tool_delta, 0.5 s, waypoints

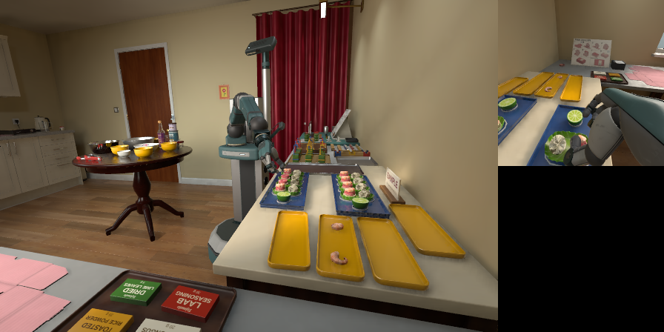R 106 227 845, 54 79 -28, -46 0 -89, 25, tips 16 19 106, 16 75 108, 6 43 73. Base. Camera 314, -1 23 97, 100 4 0

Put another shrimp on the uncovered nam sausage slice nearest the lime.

R503500496500500500501t500500500i500500500m500500500 B502500502
